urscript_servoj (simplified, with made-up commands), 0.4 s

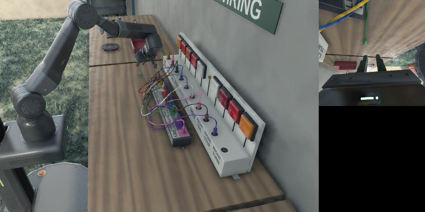R joints -22 50 55 43 79 80, 600 329 887, -25 62 -74, -93 -37 1, 24. Torso joints 343. Base. Camera 407 -982 1520, 19 79 -58, 97 -23 0
servoj([-0.3866, 0.8749, 0.9514, 0.7471, 1.3812, 1.4045])
rq_move(198)
set_torso([0.343])
set_base([0.000, 0.000, 0.0000])

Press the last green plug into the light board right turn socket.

servoj([-0.3989, 0.9375, 1.0457, 0.9823, 1.1207, 1.3930])
